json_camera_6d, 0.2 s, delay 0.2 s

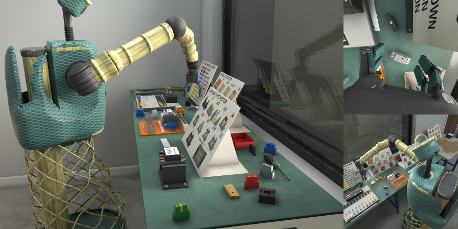R 142 -135 2166, 3 96 26, 97 3 -22, 84. Base. Camera 565, -3 -96 -27
{"arm": {"position": [0.142, -0.135, 2.166], "rotation": [0.226, -0.264, 0.938, 0.974, 0.033, -0.225], "gripper": 0.084}, "base": [0.000, 0.000, 0.000]}

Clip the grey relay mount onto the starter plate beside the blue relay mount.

{"arm": {"position": [0.150, -0.100, 2.155], "rotation": [0.370, -0.257, 0.893, 0.929, 0.078, -0.363], "gripper": 0.084}, "base": [0.000, 0.000, 0.000]}
